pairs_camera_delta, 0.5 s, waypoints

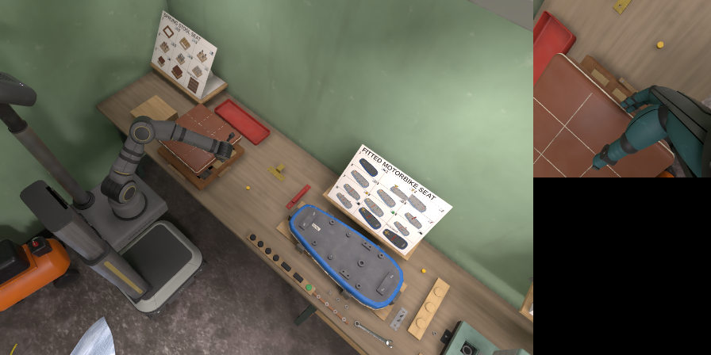R -232 -130 1572, -57 -44 70, 33 65 68, 79, tips 13 -6 105, 18 86 105, 3 85 105. Base. Camera 1515, 7 -50 -86

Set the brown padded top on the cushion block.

position x=+21 y=+25 z=+54 rotation rx=+0.4 ry=-1.2 rz=+7.9 grip=-1 thumb thumb_x=+0 thumb_y=+0 thumb_z=+0 middle middle_x=+0 middle_y=+0 middle_z=+0 | base forward=+0 left=+0 turn_left=+0.0
